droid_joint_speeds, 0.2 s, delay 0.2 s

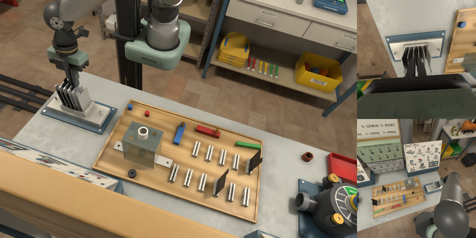R joints 63 36 -66 115 50 53 116, -137 -436 144, 2 -14 -99, 100 -2 3, 6. Torso joints 575. Base. Camera 296 -895 757, -7 59 -81, 95 28 13

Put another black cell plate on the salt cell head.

[-0.11, -0.11, -0.18, -0.09, -0.18, 0.16, 0.14, 0.93, 0.000, 0.000, 0.000, 0.00]
